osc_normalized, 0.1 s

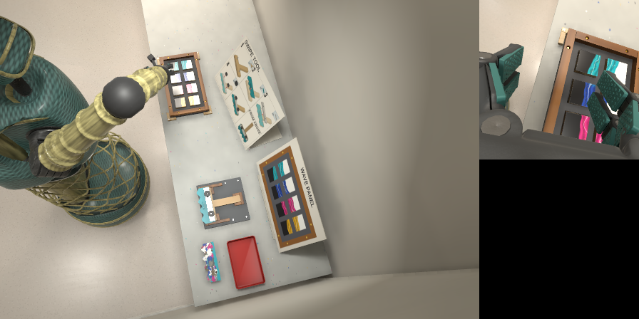R 514 186 131, 0 63 -78, 100 -1 -1, 89. Base. Camera 552 -790 1601, 14 30 -94, 97 -24 7

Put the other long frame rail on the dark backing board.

[-0.036, -0.073, 0.067, 0.002, -0.003, 0.005, -0.66, 0.000, 0.000, 0.000]
